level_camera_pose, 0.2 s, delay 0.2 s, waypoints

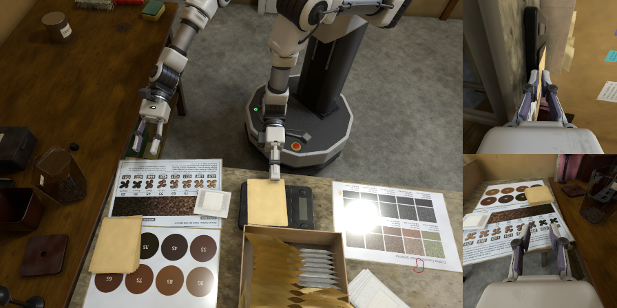R -239 724 495, -19 31 -93, -98 0 20, 36. L 116 753 419, -4 17 -99, -1 -99 -17, 6. Camera 787, 0 84 55, 100 0 0
R440681374481531407402500520036 L529688355496517401499401483006

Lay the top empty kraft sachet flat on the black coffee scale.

L529688355496517401499401483000
